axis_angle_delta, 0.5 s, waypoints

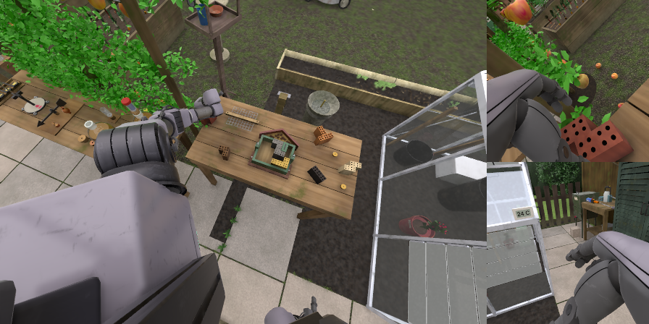R 355 -330 221, 67 5 -74, 22 -97 13, 96, tips 15 -12 123, 26 105 124, 5 106 125, -16 106 122, -40 102 103. L 164 775 106, 0 0 -100, 60 -80 0, 75, tips 14 -2 124, 25 -92 125, 5 -92 125, -11 -40 66, -27 -37 59. Base. Head 72 69. Camera 178 53 954, 11 34 -93, 95 -32 0

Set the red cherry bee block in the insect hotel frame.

right position: 0.0 0.0 0.0
left position: 0.1 -0.1 -3.6; rotation: 0.87 0.24 -0.43 0.1; gripper: 7.5; thumb: 0.0 0.0 0.0; index: 0.0 0.0 0.0; middle: 0.0 0.0 0.0; ring: 0.0 0.0 0.0; little: 0.0 0.0 0.0
base: 0.0 0.0 0.0
head: -0.1 0.0
